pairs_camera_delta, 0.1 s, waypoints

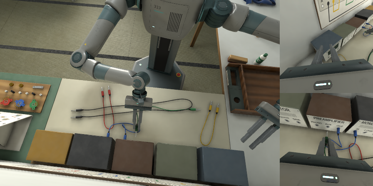R -16 174 878, -8 89 45, -99 -10 4, 13. L 438 201 683, -56 78 27, -73 -62 27, 28. Camera 925, 1 -41 -91

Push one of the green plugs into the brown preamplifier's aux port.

R: position x=-2 y=+25 z=-11 rotation rx=+0.1 ry=-0.1 rz=+0.0 grip=-12 | L: position x=+0 y=+0 z=+0 rotation rx=+0.1 ry=+0.0 rz=+0.2
